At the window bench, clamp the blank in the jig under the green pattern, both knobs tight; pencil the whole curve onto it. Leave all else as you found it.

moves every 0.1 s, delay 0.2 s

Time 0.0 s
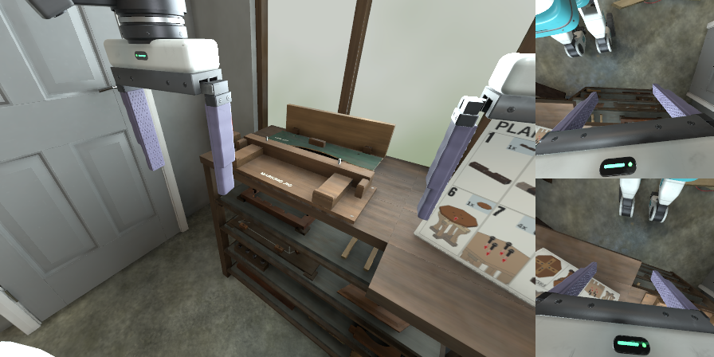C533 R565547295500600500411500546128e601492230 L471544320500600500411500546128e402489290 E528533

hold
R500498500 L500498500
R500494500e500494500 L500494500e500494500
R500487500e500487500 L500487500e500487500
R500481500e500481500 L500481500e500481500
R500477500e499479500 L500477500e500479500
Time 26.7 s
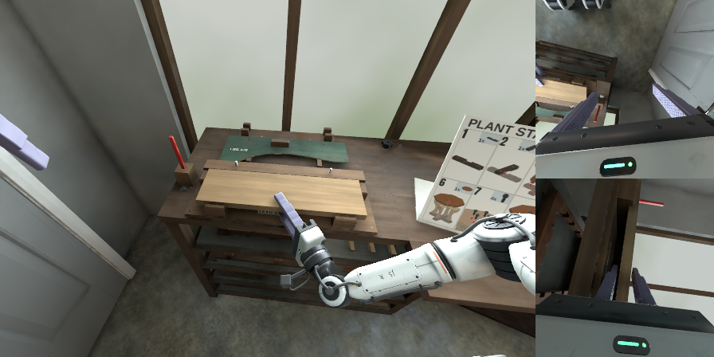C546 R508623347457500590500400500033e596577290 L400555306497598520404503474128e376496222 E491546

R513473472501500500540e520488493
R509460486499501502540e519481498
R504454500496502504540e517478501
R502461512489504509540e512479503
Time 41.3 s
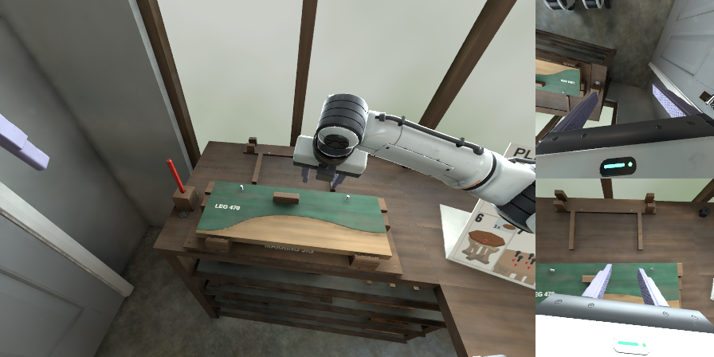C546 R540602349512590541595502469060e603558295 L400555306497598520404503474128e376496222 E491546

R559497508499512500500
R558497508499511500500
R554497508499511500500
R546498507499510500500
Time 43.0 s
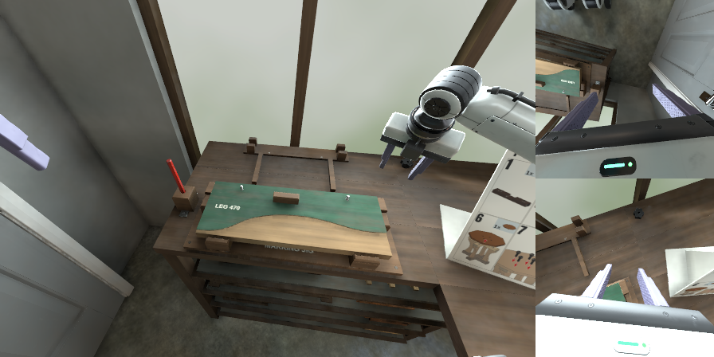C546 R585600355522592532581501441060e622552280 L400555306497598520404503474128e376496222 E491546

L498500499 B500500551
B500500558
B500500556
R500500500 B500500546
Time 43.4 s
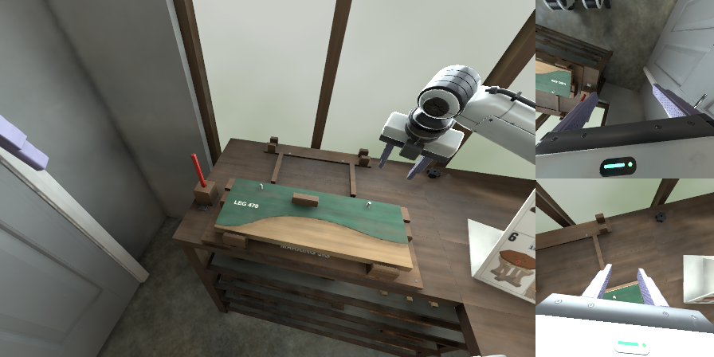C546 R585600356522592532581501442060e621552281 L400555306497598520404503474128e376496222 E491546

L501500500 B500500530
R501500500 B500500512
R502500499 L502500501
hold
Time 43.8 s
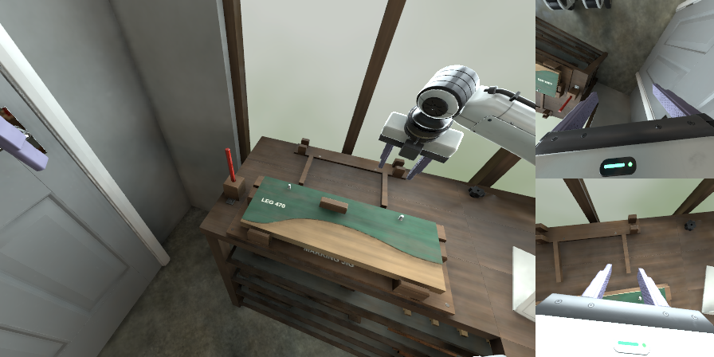C546 R585600356522592532581501441060e622552280 L400555306498598520404503474128e376496223 E491546

hold
L499500500
R500500500
hold
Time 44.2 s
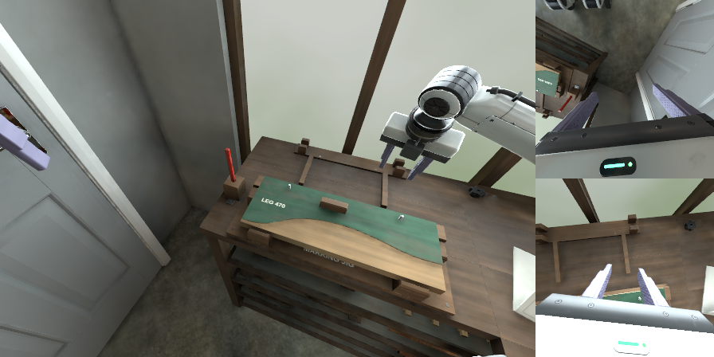C546 R585600355522592532581501441060e622552280 L400555306497598520404503474128e376496222 E491546

hold
R502501500
R513503501500504500500
R526506503500508500500
R540510505500511499500
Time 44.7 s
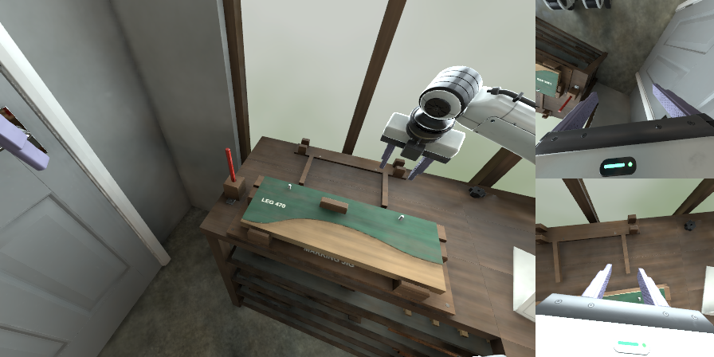C546 R587600355523592532580501440060e622551279 L400555306497598520404503474128e376496222 E491546

R551514506499514499500
R556515506499516499500
R558515506500516499500
R559515506501516499500
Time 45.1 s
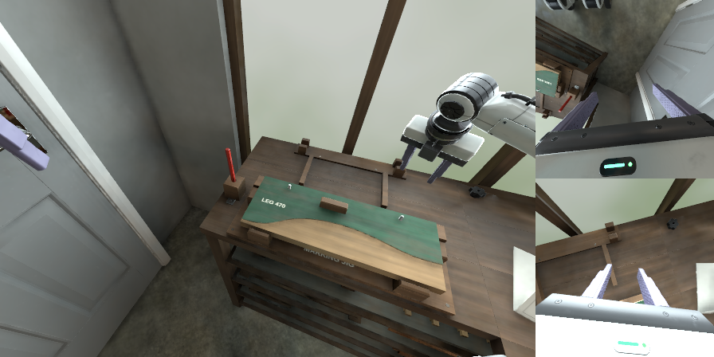C546 R608606358529592525566500425060e625551276 L400555306497598520404503474128e376496222 E491546

R559515506501516498500
R559515506501516498500
R558515506501516497500
R555514505502516497500
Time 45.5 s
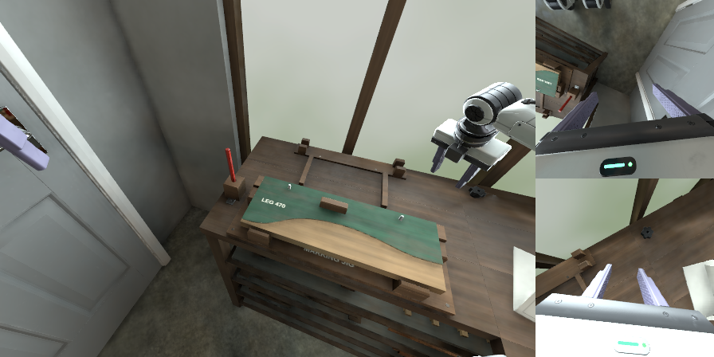C546 R634612361536592518545499411060e625552275 L400555306497598520404503474128e376496222 E491546

R551513505502514497500
R540510505501511498500
R527506504501507498500
R514503502501504498500
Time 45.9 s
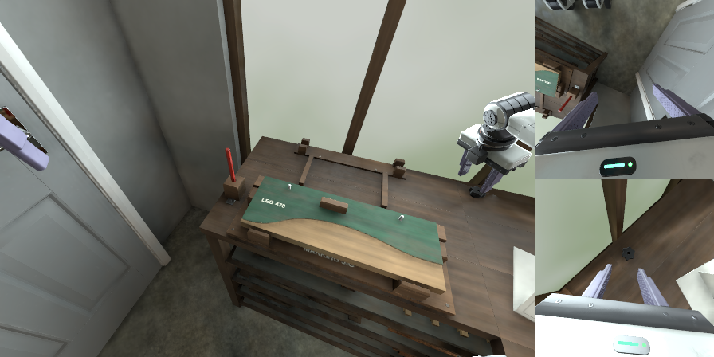C546 R656618362542590510525499403060e620554281 L400555306497598520404503474128e376496222 E491546

R504500502501501499500
hold
hold
hold
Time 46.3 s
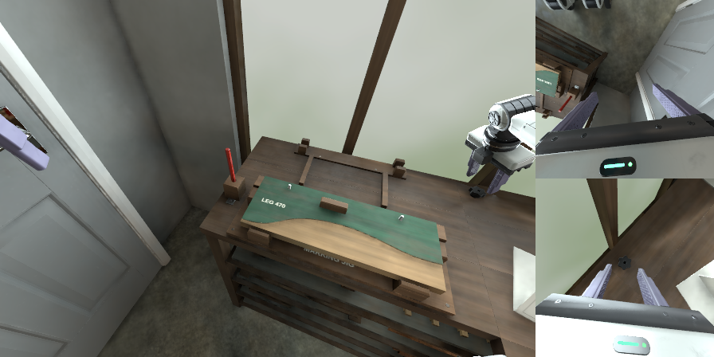C546 R659619363543590510522500403060e619554282 L400555306497598520404503474128e376496222 E491546

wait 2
R506511501
R512522502
R514525503
R513523503
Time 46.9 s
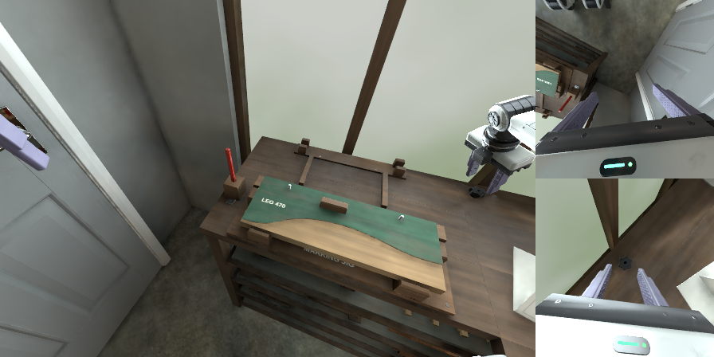C546 R661622363543590510522500403060e617556284 L400555306497598520404503474128e376496223 E491546

R511520502
R509516502
R505509502
hold
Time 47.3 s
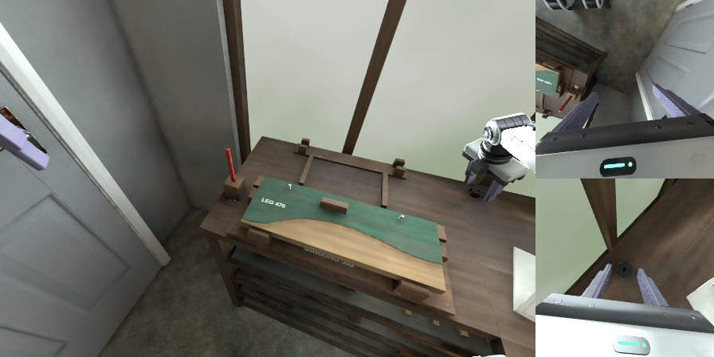C546 R666632364543590510522500403060e611558289 L400555306497598520404503474128e376496222 E491546

hold
R500500500500499500460
R500501500500499500460
R500500500500500500460
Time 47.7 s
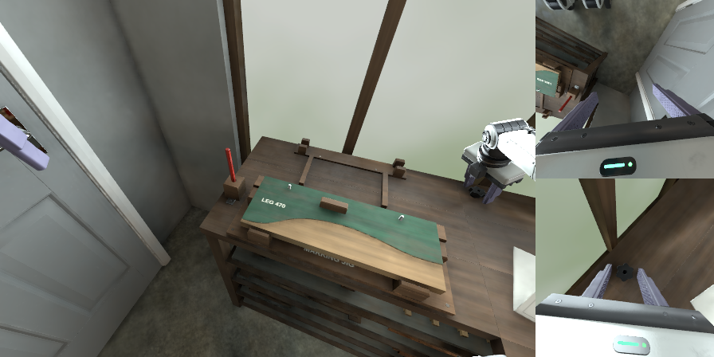C546 R667633365543590510523500403060e611558289 L400555306497598520404503474128e376496222 E491546

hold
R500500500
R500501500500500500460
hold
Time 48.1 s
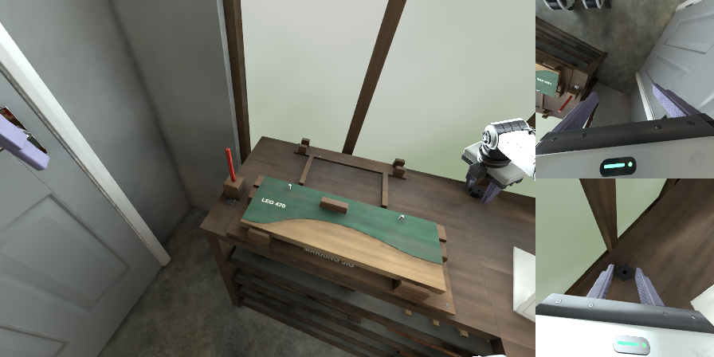C546 R667633365543590510523500403035e611558289 L400555306497598520404503474128e376496222 E491546

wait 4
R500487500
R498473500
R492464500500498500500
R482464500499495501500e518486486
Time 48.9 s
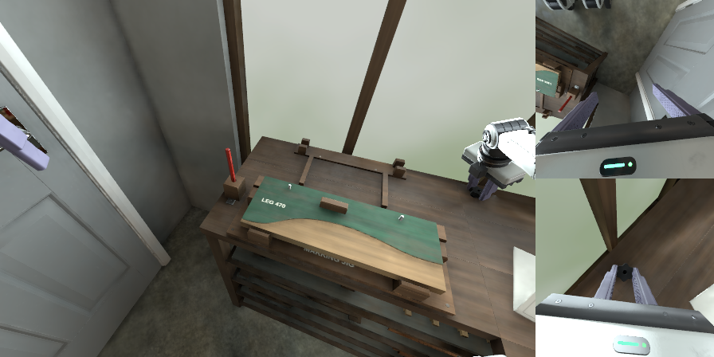C546 R667632365543590510523500403034e612558289 L400555306497598520404503474128e376496222 E491546

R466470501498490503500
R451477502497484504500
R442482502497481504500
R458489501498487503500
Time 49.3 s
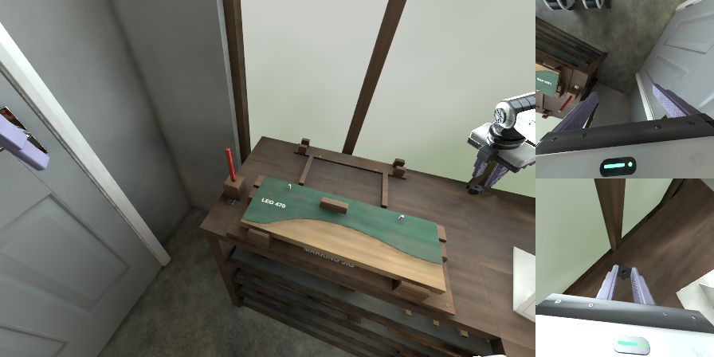C546 R656616365540591514534499406008e621552280 L400555306497598520404503474128e376496222 E491546

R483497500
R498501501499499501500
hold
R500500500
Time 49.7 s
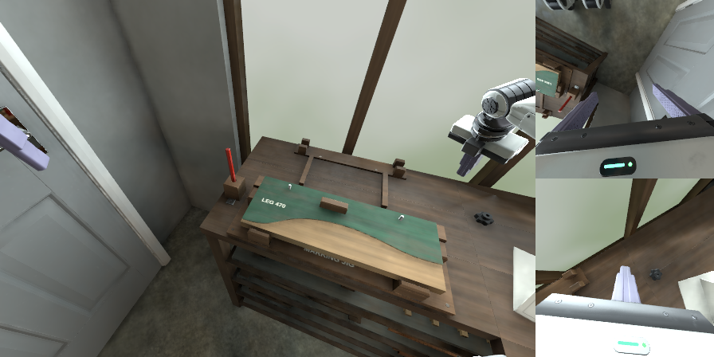C546 R642611365535592517548498412000e623552279 L400555306497598520404503474128e376496222 E491546

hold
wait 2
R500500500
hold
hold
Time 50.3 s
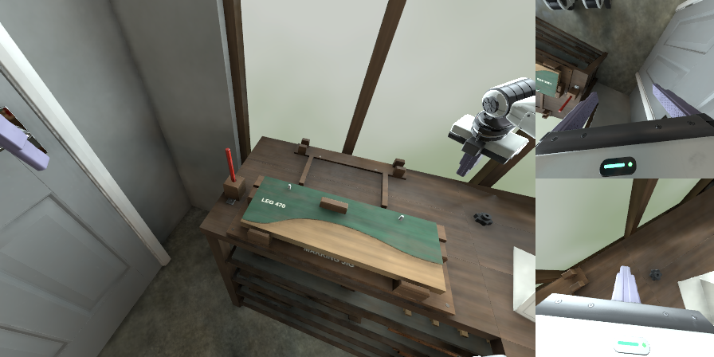C546 R642612365535592517548498413000e623552279 L400555306497598520404503474128e376496222 E491546

R501499498500504497540
R503497495499509495540
R504496492498514492540
R506495489498519489540
R506496486499524484540
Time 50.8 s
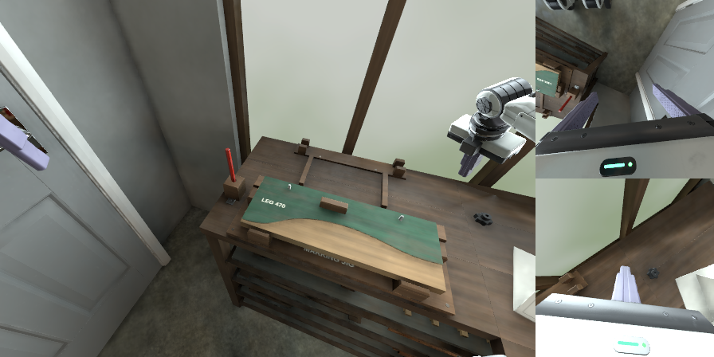C546 R643611364541590513540495409000e622552280 L400555306497598520404503474128e376496222 E491546

R506500482500527481539
R503513477501527479500
R499526473502525478500
R497529474503521480500
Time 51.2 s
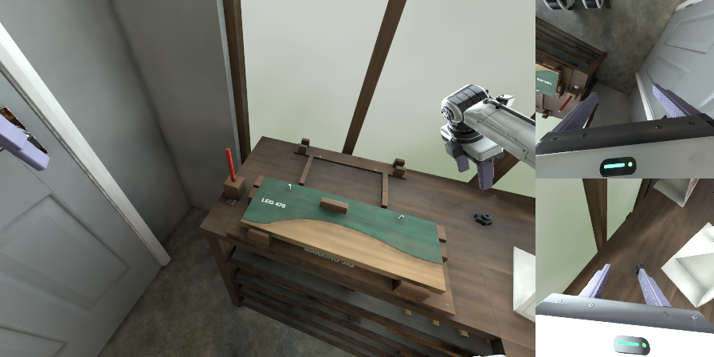C546 R646612356565575490497490401066e613556288 L400555306497598520404503474128e376496222 E491546

R498523479503516483500
R499517485502511488500
R498512490502508492500
R499506495501504496500
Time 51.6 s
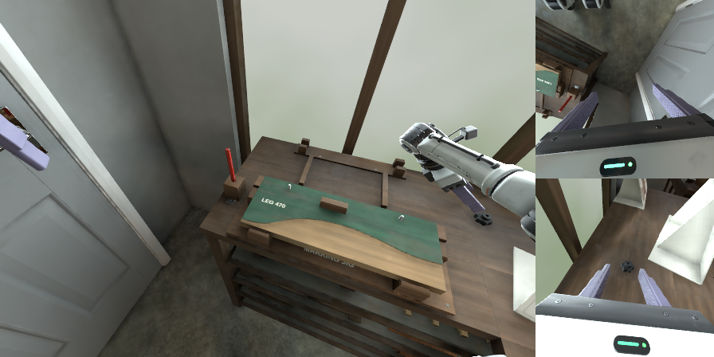C546 R645622346578557474470498405066e604565292 L400555306497598520404503474128e376496222 E491546

hold
R500500499500500500500
R500500500
hold
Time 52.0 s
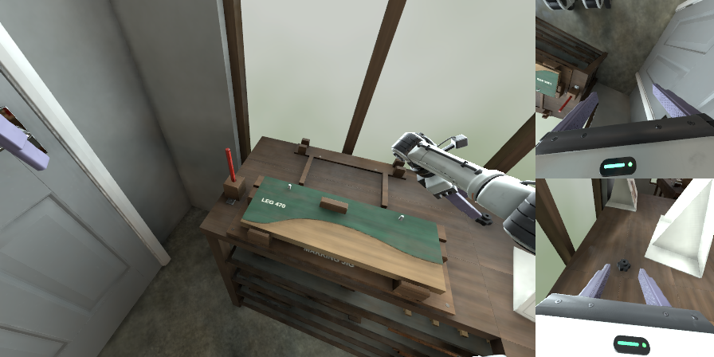C546 R644624345579554472467500406066e602566292 L400555306497598520404503474128e376496222 E491546

hold
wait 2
R510507497
R521515493
R525517491500499500500
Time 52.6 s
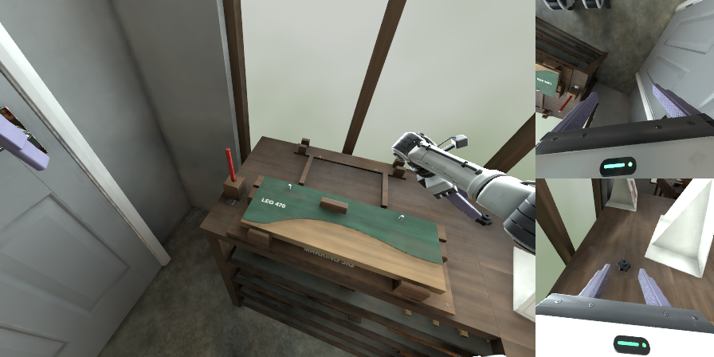C546 R645624345579555472467500406066e603567292 L400555306497598520404503474128e376496222 E491546

R522515493
R519513494
R516511495
R509506497
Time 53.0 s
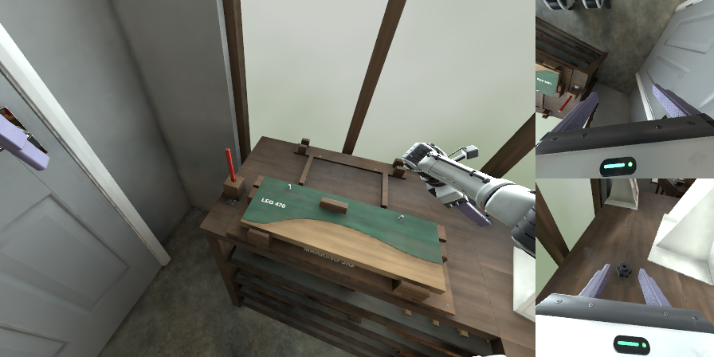C546 R654630342579554473467500405066e605568290 L400555306497598520404503474128e376496222 E491546

R503502499
hold
R500500500500500500460
R500500500500500500460
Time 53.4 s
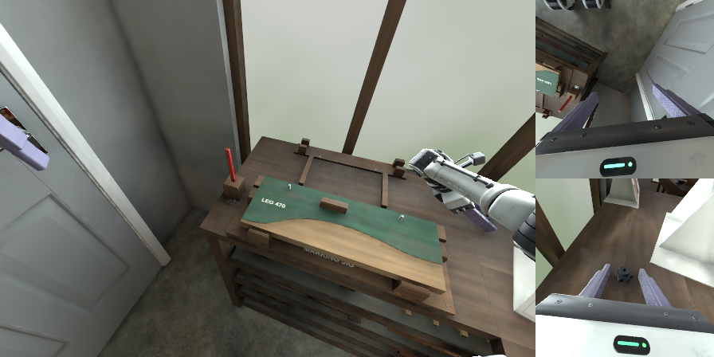C546 R658633340579555473468500405066e605569289 L400555306497598520404503474128e376496222 E491546

R499500500500500500460
hold
R500500500500500500460
R501500500500500500490
R500500500500500500490
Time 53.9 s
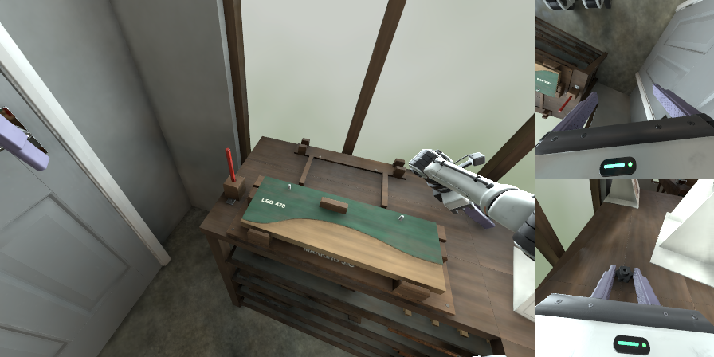C546 R658633340579555473468500405040e605569289 L400555306497598520404503474128e376496222 E491546

R500500500500500500490
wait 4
R500485500
R500472500
R502469501503503499500
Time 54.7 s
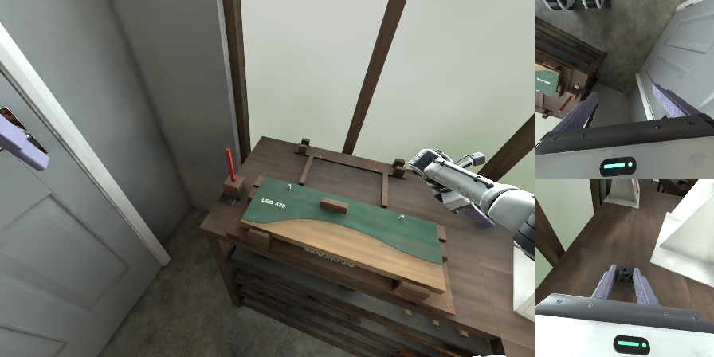C546 R658633340579555473468500405040e605569289 L400555306497598520404503474128e376496222 E491546

R503475502507506497500
R503483504514510495500
R503490504520514493500
R504492505525517491500
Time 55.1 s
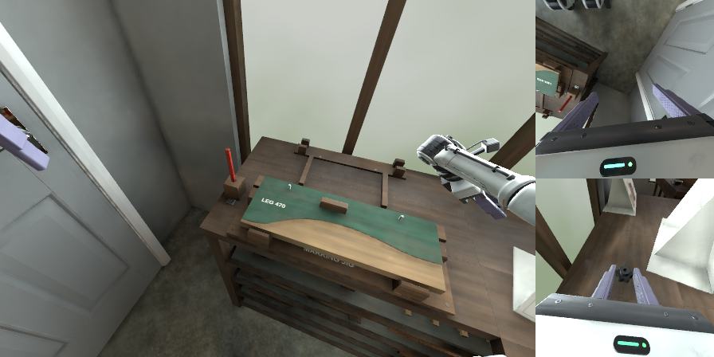C546 R659621341579555473462509408040e610564287 L400555306497598520404503474128e376496222 E491546

R506492506528519489500
R506492507530520489500
R506492507531521489500e496496505
R506492507531521489500
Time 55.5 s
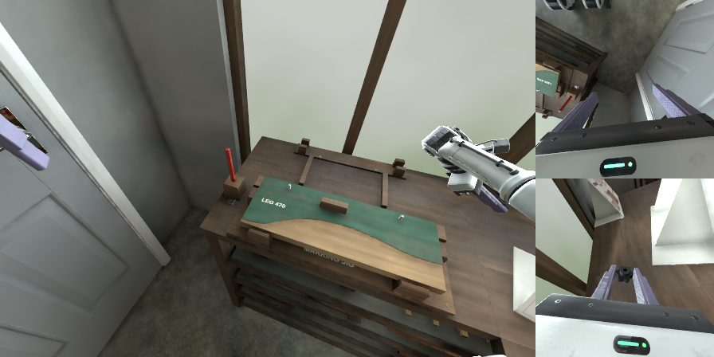C546 R661617343579554473444548432040e609564289 L400555306497598520404503474128e376496222 E491546

R507492507531521489500
R506493506531521490500
R505494505531521489500
R502496504531521489500
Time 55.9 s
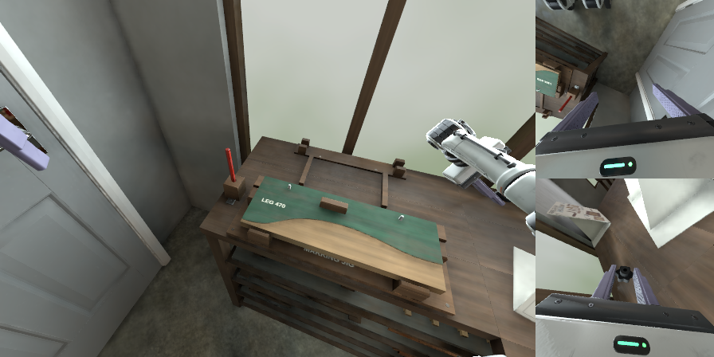C546 R664614346580554473440576475040e607563291 L400555306497598520404503474128e376496222 E491546

R500499501531521489500
R497504497531522489500
R494509495531522489500
R492511495531521489500
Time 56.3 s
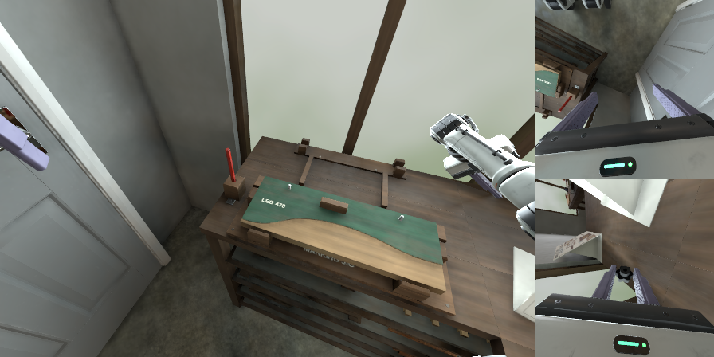C546 R665612347579554473457582538040e605564292 L400555306497598520404503474128e376496222 E491546

R492511494531521489500
R492511493531522489500
R492511493531521490500
R492510493529520490500
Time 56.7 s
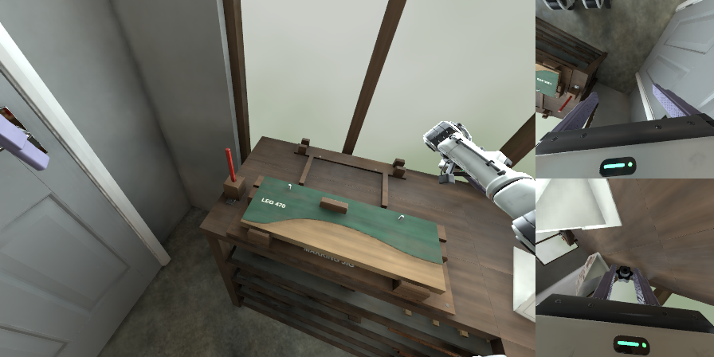C546 R661617345579554473489557581040e605570289 L400555306497598520404503474128e376496222 E491546

R494509493526518491500
R494508495521515493500
R495507496517512494500e500504497
R496505498513509495500
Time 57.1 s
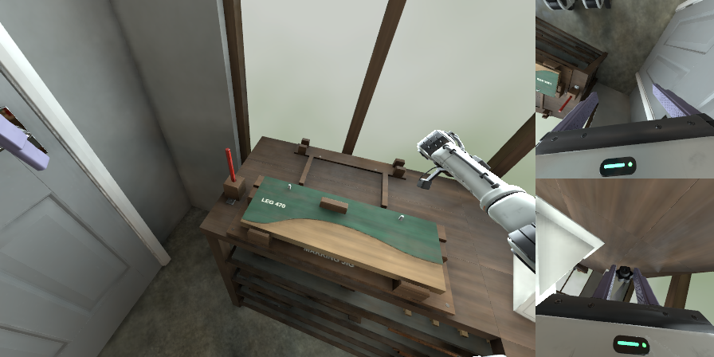C546 R658621342579555473520519596040e605574286 L400555306497598520404503474128e376496222 E491546

R498503498508506497500
R499501499504503499500
hold
R500500500
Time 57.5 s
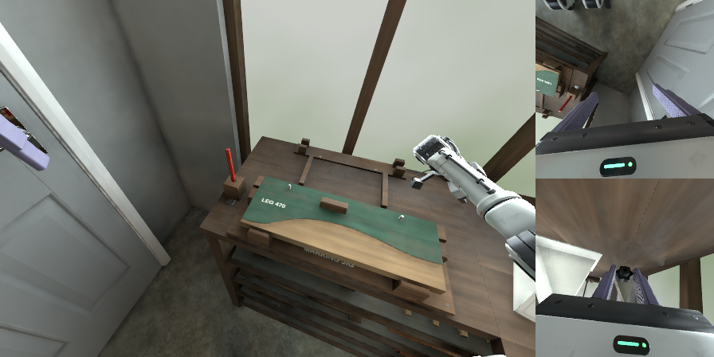C546 R657623341579554472532502595040e604575285 L400555306497598520404503474128e376496222 E491546

hold
R500501500
R500506500
R500512500
R500515500
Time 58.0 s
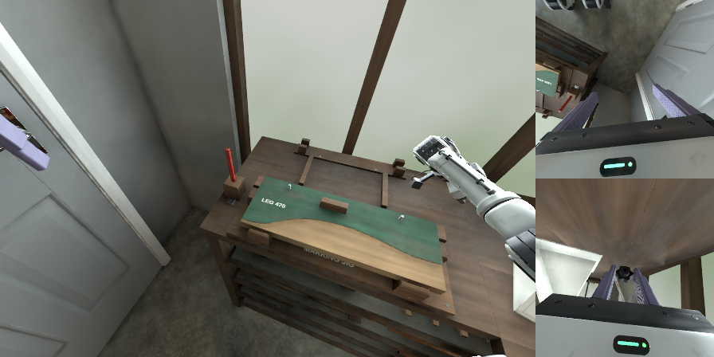C546 R657624341579555472533501595040e604575285 L400555306497598520404503474128e376496222 E491546

R500515500
R500515500
R499514500
R500509501
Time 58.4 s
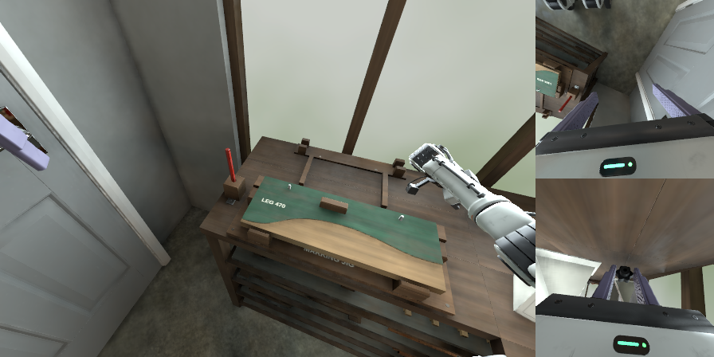C546 R657630341579554472533501595040e602577286 L400555306497598520404503474128e376496222 E491546

hold
hold
hold
R500500499
hold
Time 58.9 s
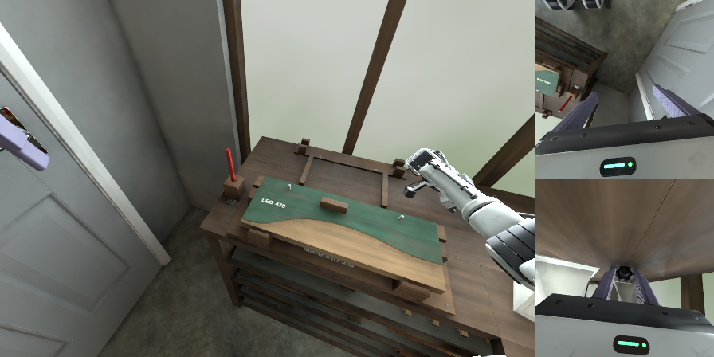C546 R657633341579555473532501595040e600577287 L400555306497598520404503474128e376496222 E491546

R500500500500500500526
hold
hold
hold
